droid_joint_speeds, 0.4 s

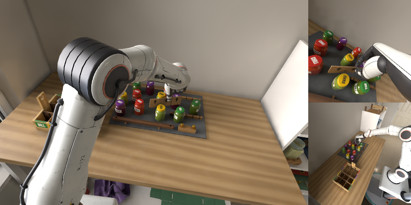R joints 30 25 98 38 25 -64, 697 -271 123, 10 0 -100, 99 -14 10, 0, tips 22 58 175, 31 74 178, 10 62 94, -14 58 83, -30 58 75. Torso joints 521. Base. Camera -43 -206 743, 74 2 -67, 9 -99 7

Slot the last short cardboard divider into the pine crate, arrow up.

[-0.05, -0.39, 0.08, -0.60, 0.19, 0.63, 1.00, 0.002, 0.003, -0.001, -0.001, -0.003, 0.000, 0.000, 0.004, -0.006, 0.000, 0.003, -0.006, -0.002, 0.003, -0.004, 0.000, 0.000, 0.000, 0.000]
